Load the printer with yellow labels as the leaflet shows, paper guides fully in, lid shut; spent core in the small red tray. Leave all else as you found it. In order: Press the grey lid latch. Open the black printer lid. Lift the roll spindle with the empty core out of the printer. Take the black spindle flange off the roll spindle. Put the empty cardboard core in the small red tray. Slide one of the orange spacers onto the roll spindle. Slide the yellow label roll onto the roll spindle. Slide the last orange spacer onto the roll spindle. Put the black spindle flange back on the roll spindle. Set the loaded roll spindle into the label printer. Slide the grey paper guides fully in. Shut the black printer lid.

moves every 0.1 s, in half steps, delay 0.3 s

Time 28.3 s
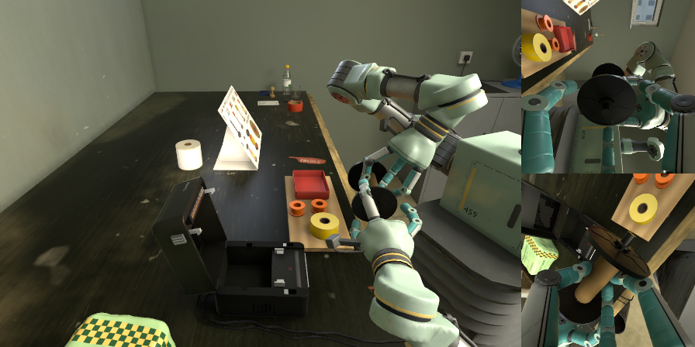C529 R562596400450587502587550496025t500466647i505508646m484508645e556550459 L555596384515497599451413505100t500558646i550471646m450471647e602635305

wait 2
L502498502502500500500t500494500i495503500m504502499
L500500504504502500500
Li495503500m504503500
Li495503500m505503500
Li495503500m505503500
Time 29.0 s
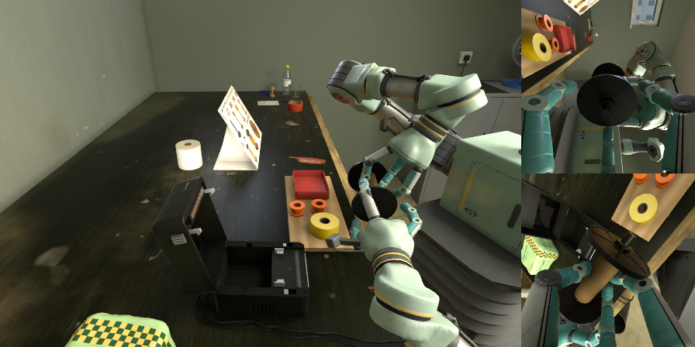C529 R562596400450587502587550496025t500466647i505508646m484508645e556550459 L555596384515497599450413505097t500557646i549472646m451471647e602635305

Lt500498500i495503500m505503500
Lt500495500i500500501m500500501
Lt500495500i500499500m500499500
Li493503500m507504500
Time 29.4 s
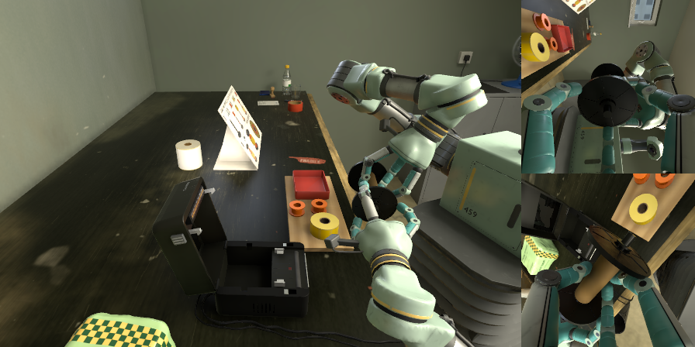C529 R562596400450587502587550496025t500466647i505508646m484507645e556550459 L555596384516495599450413504086t500552646i544475646m456475646e602636305

Lt500485498i476513495m524514495
Lt500474494i464521488m536521488
Lt500469492i460523485m540522485
Li461522485
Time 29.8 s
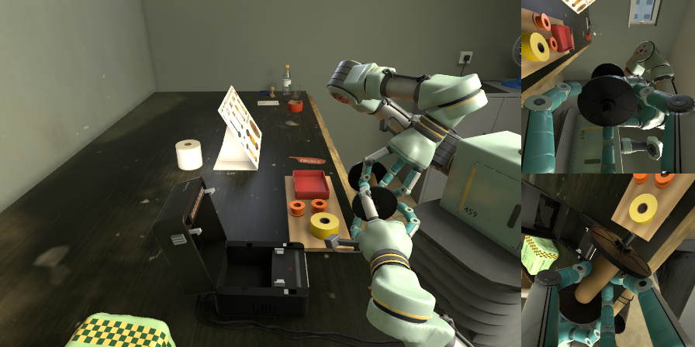C529 R562596400450587502587550496025t500466647i505508647m485508645e556550459 L555596384516495599450413504084t500549646i544475647m456474647e602636306

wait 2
R502498496t500508498i497494498m500497500
R500498492t500501500i499500500m501500500
R500498490t500499500i502501500m499501500
Rt500497500i503501500m497501500
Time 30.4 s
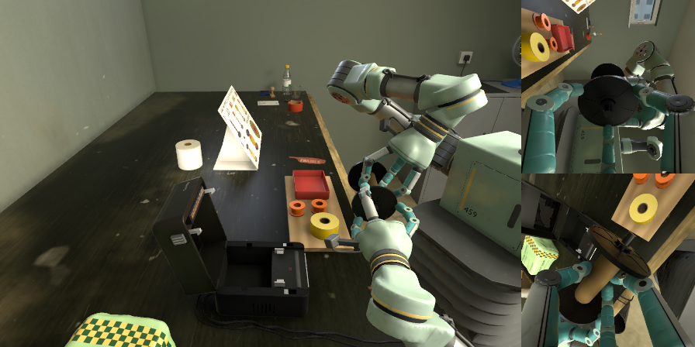C529 R562596400450587502587550496025t500466647i505508647m484508645e556550459 L555596384516495599450413504080t500548646i542476646m458476646e602636306

Rt500497500i504501500m495502500
R502498500500502500500t500497500
R502492502504514500500
R502484500506526502500t500501500
